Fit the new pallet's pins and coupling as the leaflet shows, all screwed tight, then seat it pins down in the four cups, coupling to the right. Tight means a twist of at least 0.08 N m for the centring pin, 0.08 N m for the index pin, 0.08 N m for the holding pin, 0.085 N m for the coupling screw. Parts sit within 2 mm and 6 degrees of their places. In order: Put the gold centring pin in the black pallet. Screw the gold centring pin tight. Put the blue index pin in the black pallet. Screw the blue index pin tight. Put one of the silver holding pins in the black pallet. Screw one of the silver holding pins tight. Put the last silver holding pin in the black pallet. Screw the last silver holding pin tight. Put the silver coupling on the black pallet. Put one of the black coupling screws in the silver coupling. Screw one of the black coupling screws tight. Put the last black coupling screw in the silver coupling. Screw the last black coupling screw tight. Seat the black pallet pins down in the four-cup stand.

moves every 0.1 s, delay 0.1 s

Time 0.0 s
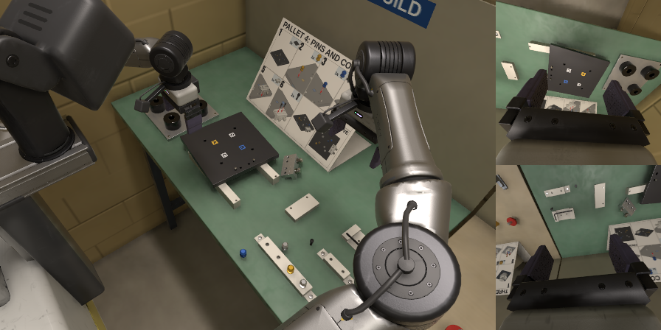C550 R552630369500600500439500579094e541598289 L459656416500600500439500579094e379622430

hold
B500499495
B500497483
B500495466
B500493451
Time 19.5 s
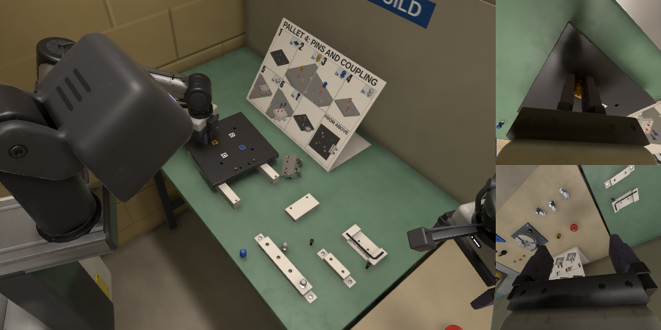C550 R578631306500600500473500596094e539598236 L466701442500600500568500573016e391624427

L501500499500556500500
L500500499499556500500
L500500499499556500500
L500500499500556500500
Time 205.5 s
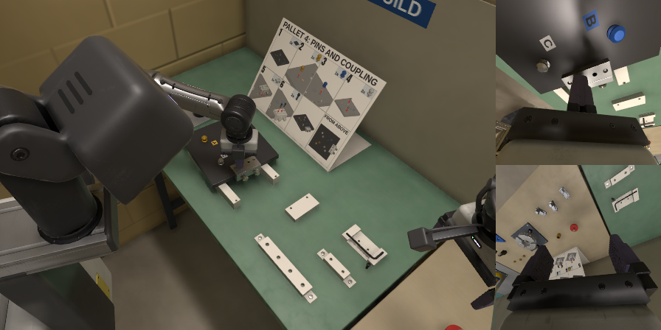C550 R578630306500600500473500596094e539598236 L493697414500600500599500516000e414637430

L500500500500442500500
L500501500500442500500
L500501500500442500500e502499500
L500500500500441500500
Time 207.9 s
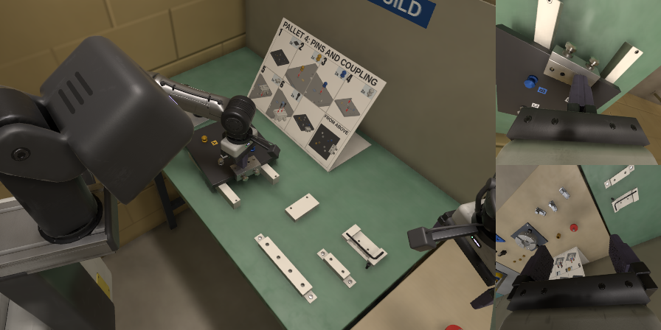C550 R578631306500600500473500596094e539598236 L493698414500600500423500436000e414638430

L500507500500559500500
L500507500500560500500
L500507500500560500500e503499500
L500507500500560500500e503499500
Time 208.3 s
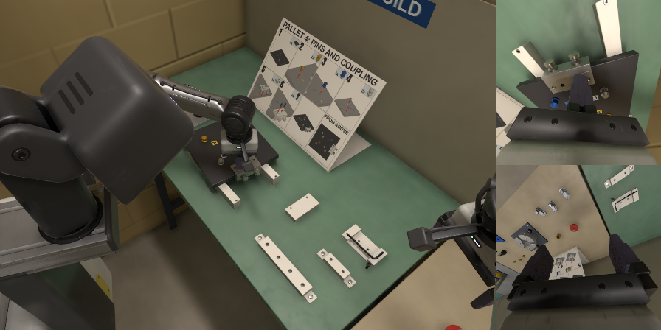C550 R578631306500600500473500596094e539598236 L493698414500600500402500517000e414638430

L501508499500560500500e502501500
L501508499500560500500e501501500
L501508499500560500500
L501508499500560500500
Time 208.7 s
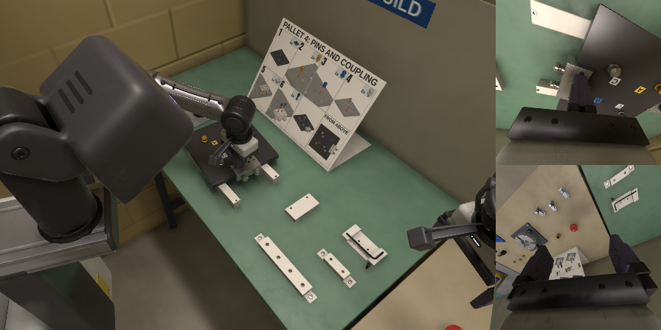C550 R578630307500600500473500596094e539598236 L493698414500600500451500587000e415637430

L501508499500560500500
L501508499500560500500
L500508499500560500500
L500508499500559500500
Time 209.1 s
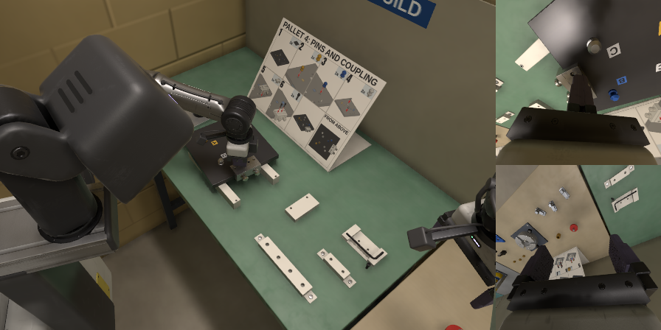C550 R578631307500600500473500596094e539598236 L493698415500600500525500597000e415637430

L500508498500559500500
L500508498500560500500
L500508498499560500500
L500508498499560500500
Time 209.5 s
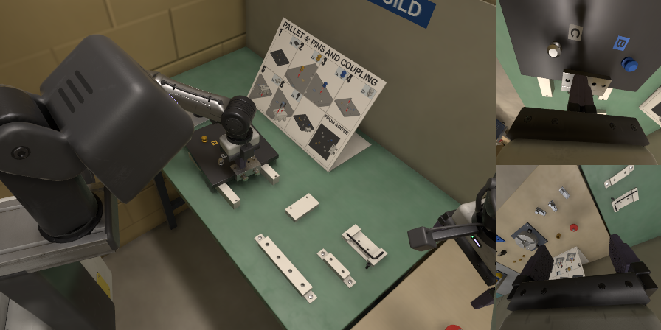C550 R579630307500600500473500596094e539598236 L493698415500600500590500543000e415637430

L500508499500560500500
L500508499500560500500e503499500
L500508499500560500500
L499508499500559500500
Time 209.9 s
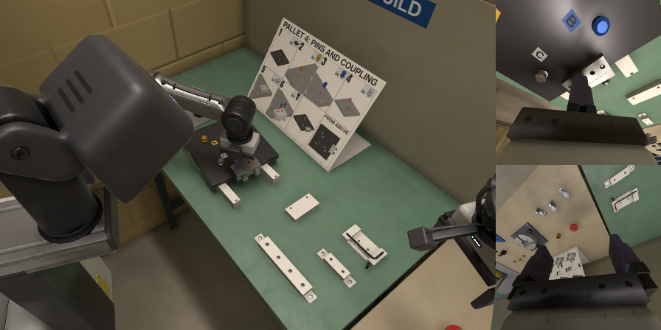C550 R578630307500600500473500596094e539598236 L494698414500600500585500448000e415637430

L499508499500559500500
L499508499500560500500
L499508499500556500500
L499508499500535500500
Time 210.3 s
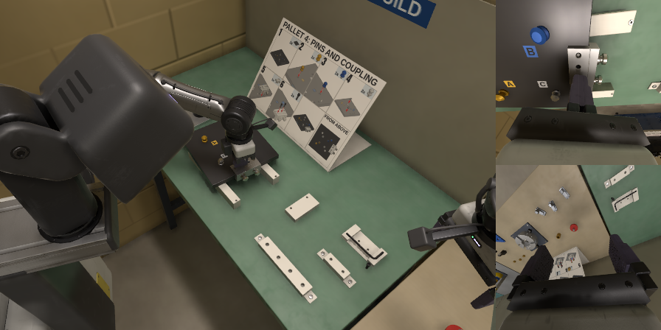C550 R578630306500600500473500596094e539598236 L494698414500600500526500404000e415637430

L500508499500514500500
hold
hold
L499503500
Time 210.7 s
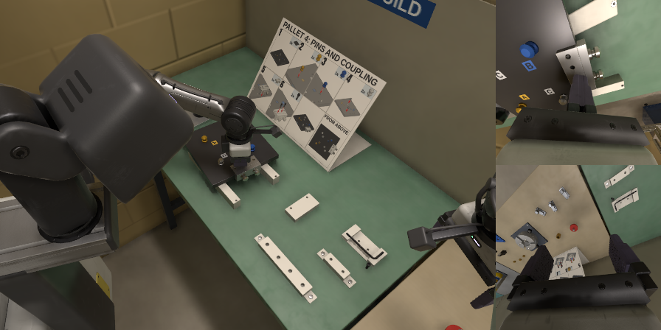C550 R578630307500600500473500596094e539598236 L494698414500600500506500400000e415637430

L499499500
L499498500
L500498500501496500500
L501499500501476500500
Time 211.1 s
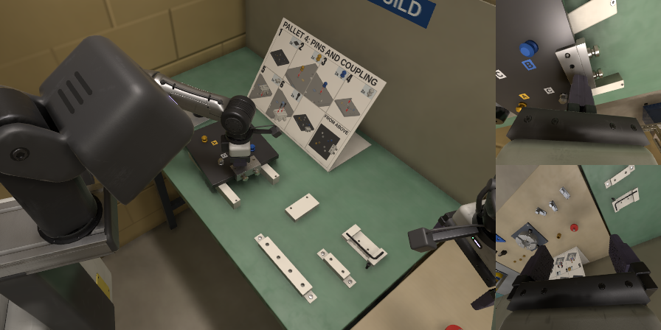C550 R578630306500600500473500596094e539598236 L493697414500600500508500400000e414636430

L501500500500454500500
L500500500500444500500
L499500500500442500500
L500501500500441500500e500496501
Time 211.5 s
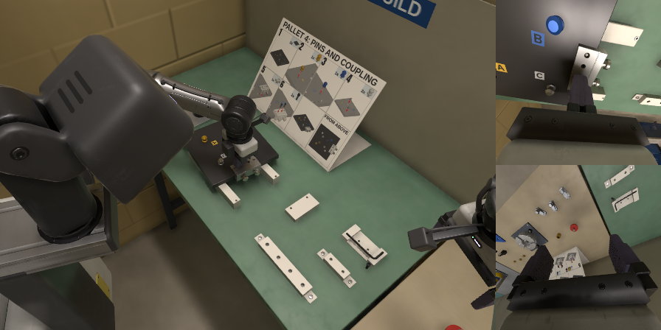C550 R578630306500600500473500596094e539598236 L493697414500600500567500426000e415637430

L500500500500441500500
L500499500500441500500
L500501500500441500500
L500501500500442500500
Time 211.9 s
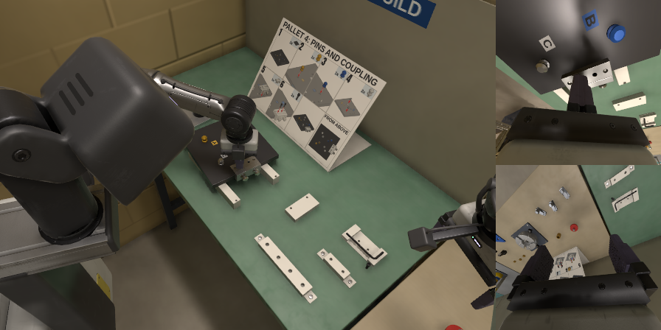C550 R578630306500600500473500596094e539598236 L493697414500600500600500505000e415636430

L500500500500442500500
L500500500500441500500
L500500500500441500500
L500500500500442500500
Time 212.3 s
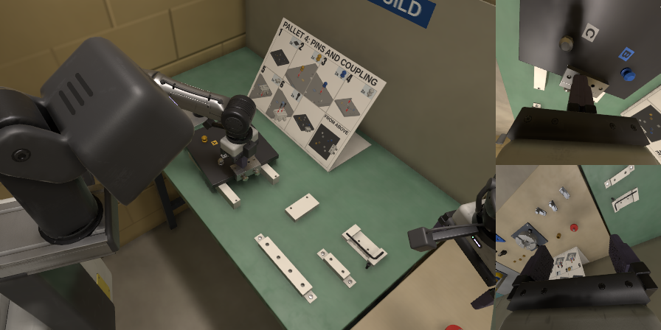C550 R578630306500600500473500596094e539598236 L493697414500600500551500586000e414637430

L500500500500442500500
L500501500500441500500
L500501500500441500500
L500500500500442500500
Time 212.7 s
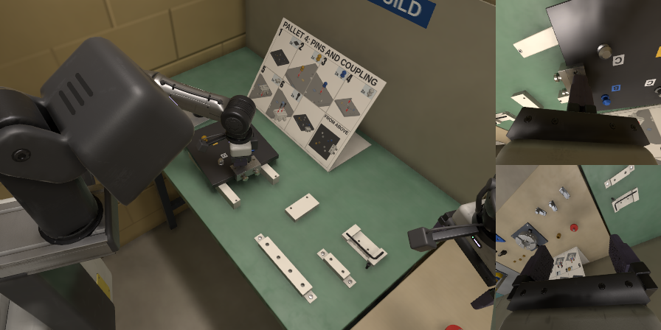C550 R578630306500600500473500596094e539598236 L493697414500600500477500597000e414637430

L500500500500441500500
L500500500500441500500e501499500
L500500500500442500500
L500500500500442500500
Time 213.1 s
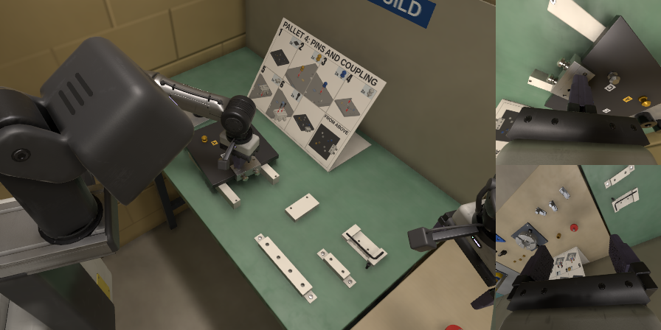C550 R578630306500600500473500596094e539598236 L493697414500600500406500534000e414637430

L500500500500441500500
L500500500500441500500
L500500500500442500500
L500501500500442500500
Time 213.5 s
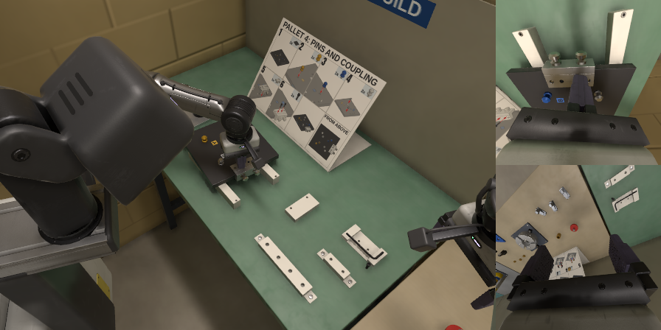C550 R578630306500600500473500596094e539598236 L493697414500600500413500450000e414638430

L500502499500445500500e501499500
L500503499500466500500
L500505500500488500500
L500506500
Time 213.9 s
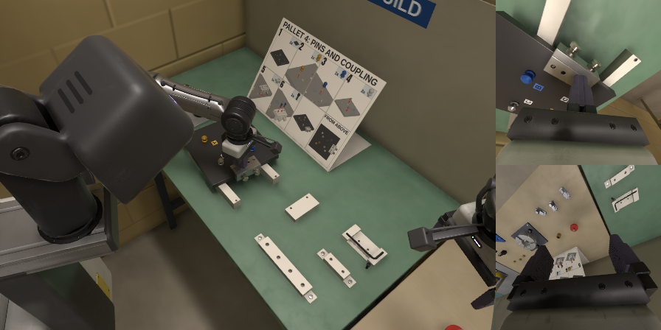C550 R578630306500600500473500596094e539598236 L493698414500600500450500413000e415638430

L500507500500504500500
L500508500500525500500
L500508500500547500500
L500508500500557500500
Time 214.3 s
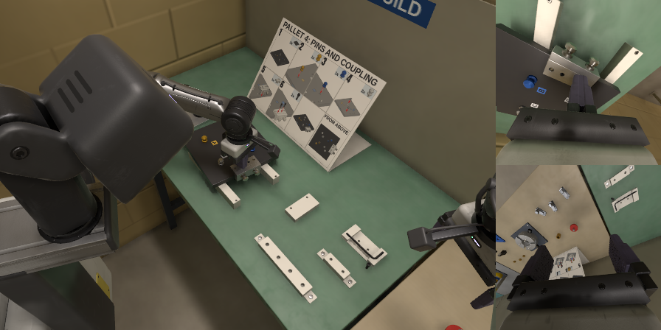C550 R578631306500600500473500596094e539598236 L493698414500600500431500428000e414638430

L500508500500559500500
L501508500500560500500
L501508500500560500500
L501508500500560500500
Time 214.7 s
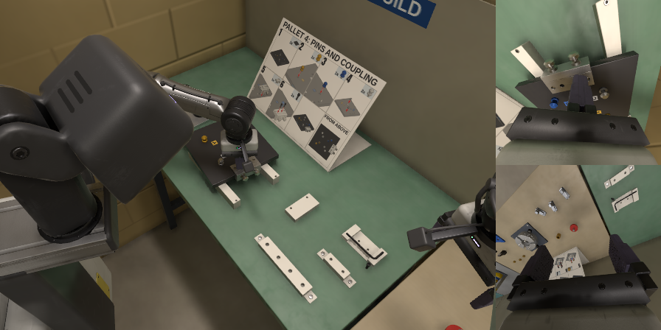C550 R578631306500600500473500596094e539598236 L493698414500600500401500516000e414638430

L501508500500556500500e501497501
L501508499500536500500e503499500
L501508499500514500500
hold
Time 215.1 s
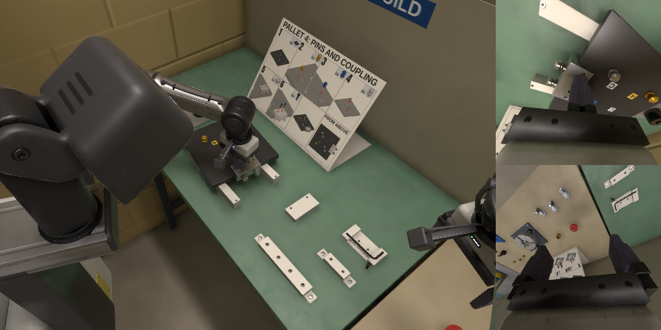C550 R578630307500600500473500596094e539598236 L493698414500600500423500564000e415637430

hold
hold
L501511499
L501514499500504499500
L501516499500518500500
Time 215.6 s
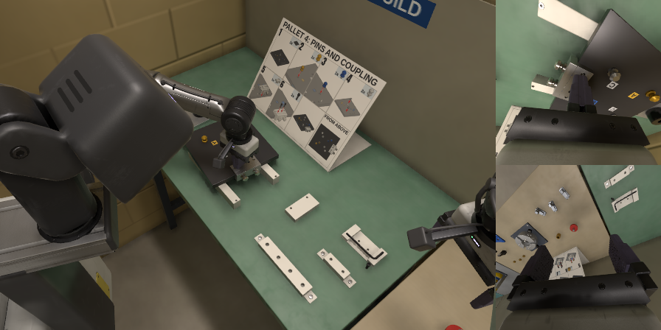C550 R578631307500600500473500596094e539598236 L493698414500600500424500565000e415637430

L501518499500532500500
L501518499500539500500
L501518499500541500500
L501518499500541500500
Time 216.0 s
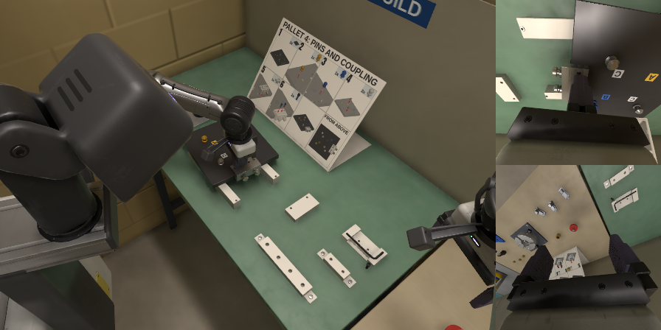C550 R578631307500600500473500596094e539598236 L493698415500600500468500595000e414637430

L501519498500541500500
L501519498500541501500
L501519498500541501500
L500518498500541500500
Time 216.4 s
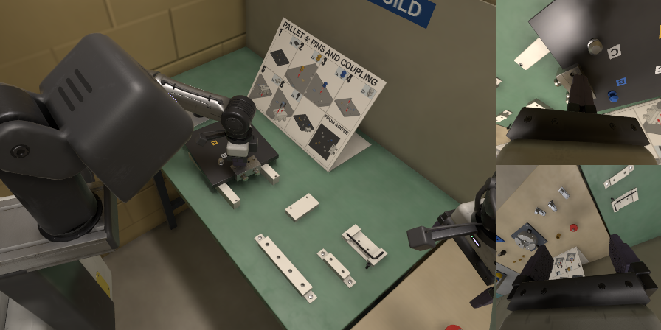C550 R578631307500600500473500596094e539598236 L493698415500600500527501596000e415637430

L500518498500541500500
L500519498500541500500
L500519497500542500500
L500519497500542500500
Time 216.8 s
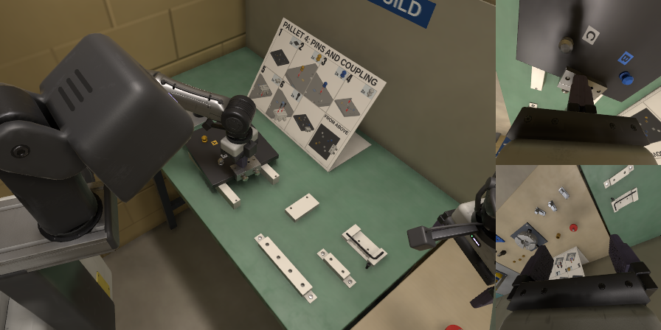C550 R578630307500600500473500596094e539598236 L493698415500600500576500565000e414637430

L500519497500542500500
L500519497500541500500
L499519497500541501500
L499519498500542501500
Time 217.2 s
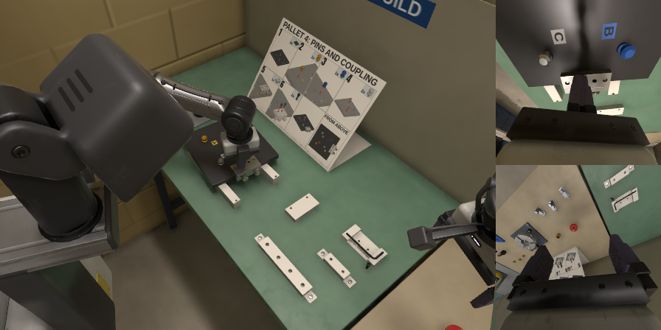C550 R579630307500600500473500596094e539598236 L494698415500600500598500519000e415637430

L499519498500542500500
L498519497500542500500
L498520497500542500500
L497520498500542501500
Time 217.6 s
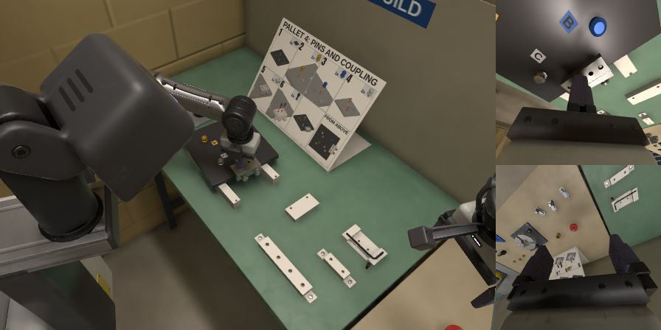C550 R579630307500600500473500596094e539598236 L494698415501600500591499459000e415637430

L497520499500542501500
L497520499501542500500
L498520499500541500500
L498519500500542501500
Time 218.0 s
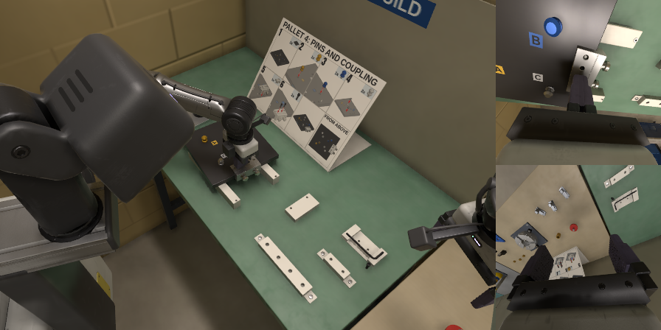C550 R579630307500600500473500596094e539598236 L494698414501600500552500415000e415637430

L498519500501539500500
L498519500501525500500
L498519501500510501500
hold
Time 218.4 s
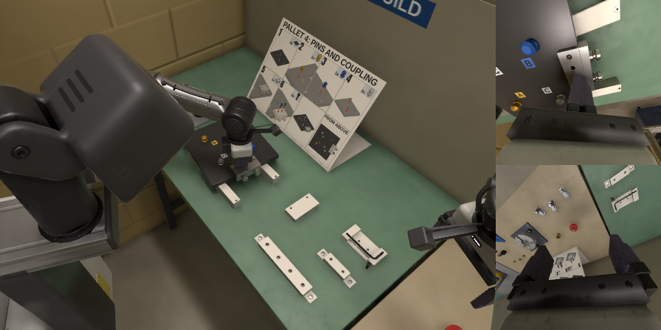C550 R579630307500600500473500596094e539598236 L494698414500600500512500401000e415638430

hold
L499497500
L499492500501499500524
L504485496501488499500
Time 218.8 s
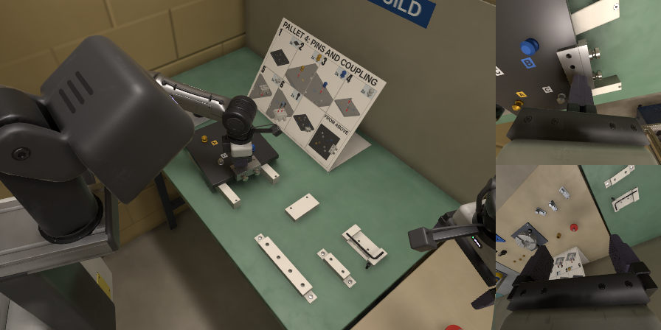C550 R579631306500600500473500596094e539598236 L494696414500600500511500401000e415638430

L511481490500475500500
L524486478500463500500
L534495468500455500500
L539500462500451500500
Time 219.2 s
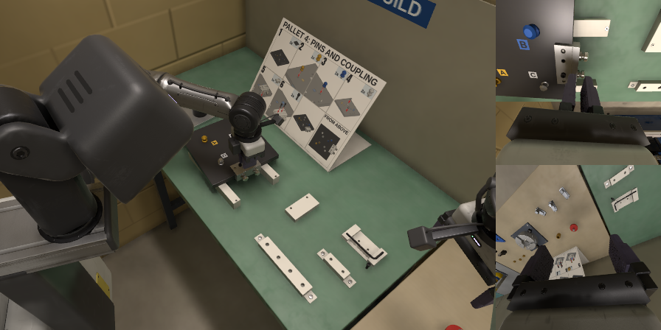C550 R578630306500600500473500596094e539598236 L503691405500600500559500419021e425642429

L540500462501450500500
L540501462501451500500
L540501462500451500500e550517481
L540501462500450500500e549514478
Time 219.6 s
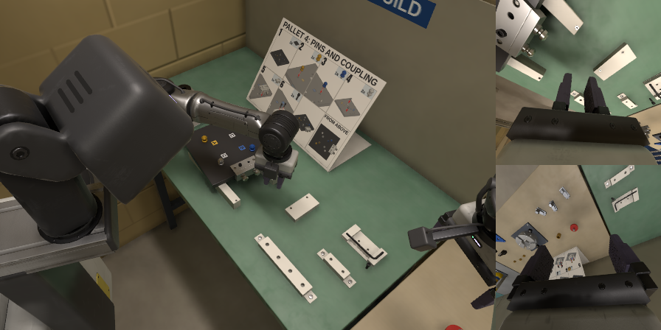C550 R578630306500600500473500596094e539598236 L521691389500600500598500480024e447651423

L540500462500450500500
L540501462500450499500
L540501461500450499500
L540500461500451500500
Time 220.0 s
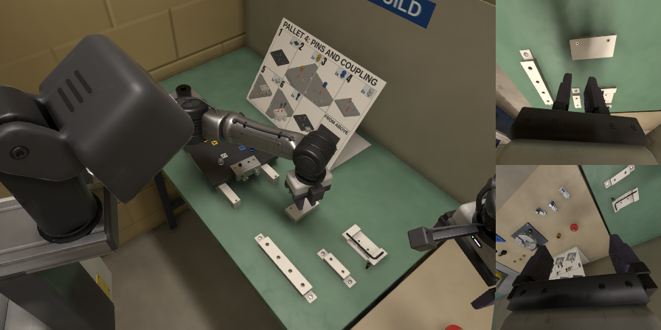C550 R578630306500600500473500596094e539598236 L538691373500600500585500553024e467657411

L540500462500451500500
L540500462501451500500
L539501462501450500500
L537504464500450499500
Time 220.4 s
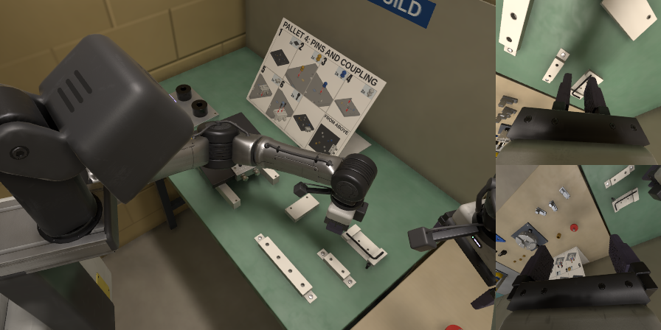C550 R578630306500600500473500596094e539598236 L554691358499600500536500593024e481660398

L534508468500451499500
L528514474500455499500
L522520480500461499500e514505471
L515524487500467500500
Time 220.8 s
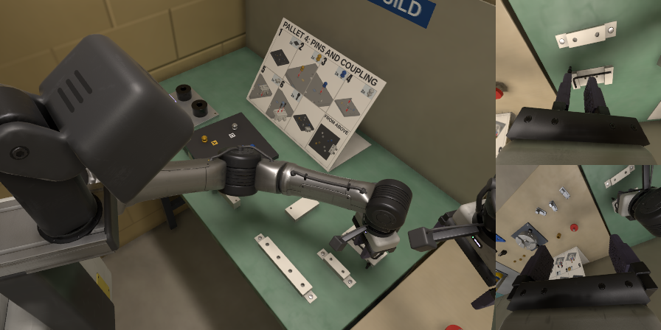C550 R579630306500600500473500596094e539598236 L569696344500600499461500592024e495663377

L510524492501473499500
L504516496500484499500
L501506499
hold
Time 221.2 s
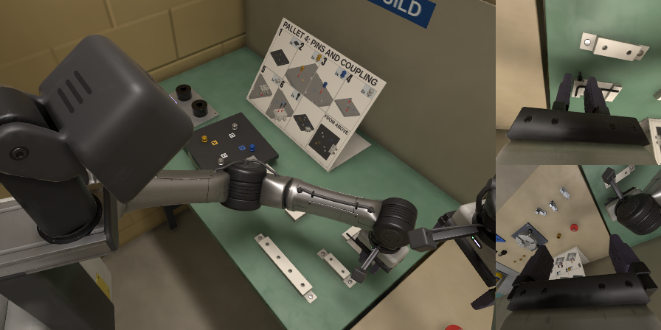C550 R578630306500600500473500596094e539598236 L571703342500600499439500579024e496665372

hold
L501507503
L501513506
L501516505
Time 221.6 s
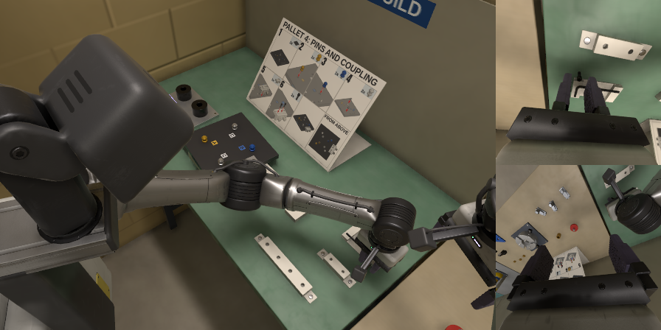C550 R578630306500600500473500596094e539598236 L572706343500600499439501579024e495666372

L500515502
L500510499
hold
hold
